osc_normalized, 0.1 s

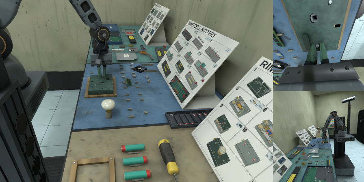R 214 -341 842, -1 1 -100, -10 99 1, 12. Base. Camera -597 -371 1225, 85 -15 -51, -15 -99 4

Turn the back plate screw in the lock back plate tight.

[-0.007, 0.021, -0.003, 0.004, 0.009, 0.307, 0.51, 0.000, 0.000, 0.000]
